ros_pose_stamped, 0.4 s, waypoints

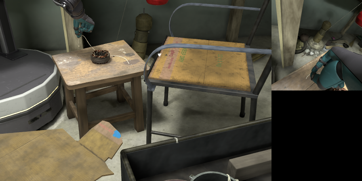R 391 239 457, -25 -9 -96, -5 100 -8, 0, tips 19 43 120, 21 54 120, 5 29 74, -8 26 70, -17 29 63. Camera 1339 -636 939, -50 69 -53, 81 58 -1
pose: {position: {x: 0.3915, y: 0.2393, z: 0.4575}, orientation: {x: 0.022, y: -0.991, z: 0.043, w: 0.126}}
gripper: {position: 0.0000}
thumb: {thumb_x: 0.0185, thumb_y: 0.0434, thumb_z: 0.1204}
index: {index_x: 0.0210, index_y: 0.0541, index_z: 0.1202}
middle: {middle_x: 0.0053, middle_y: 0.0288, middle_z: 0.0743}
ring: {ring_x: -0.0080, ring_y: 0.0263, ring_z: 0.0701}
little: {little_x: -0.0171, little_y: 0.0291, little_z: 0.0628}

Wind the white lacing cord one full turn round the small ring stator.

pose: {position: {x: 0.4193, y: 0.1486, z: 0.4675}, orientation: {x: 0.001, y: -0.990, z: 0.018, w: 0.138}}
thumb: {thumb_x: 0.0196, thumb_y: 0.0508, thumb_z: 0.1173}
index: {index_x: 0.0208, index_y: 0.0454, index_z: 0.1166}
middle: {middle_x: 0.0054, middle_y: 0.0285, middle_z: 0.0750}
ring: {ring_x: -0.0084, ring_y: 0.0262, ring_z: 0.0683}
little: {little_x: -0.0162, little_y: 0.0294, little_z: 0.0637}
